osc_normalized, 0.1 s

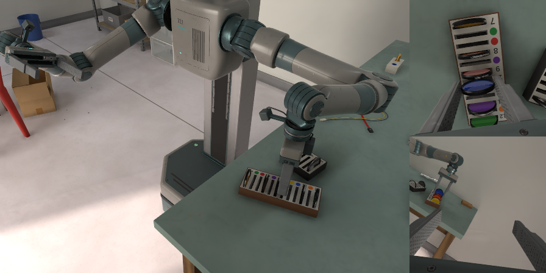R 656 11 281, -13 99 -7, 91 14 40, 128. L 362 610 65, 0 0 -100, -93 -37 0, 59. Camera 949 868 691, -57 -55 -62, -70 72 1

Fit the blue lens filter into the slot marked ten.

[0.000, 0.000, 0.000, 0.000, 0.000, 0.000, -1.00, -0.002, -0.002, -0.014, 0.000, 0.000, 0.000, 0.24]
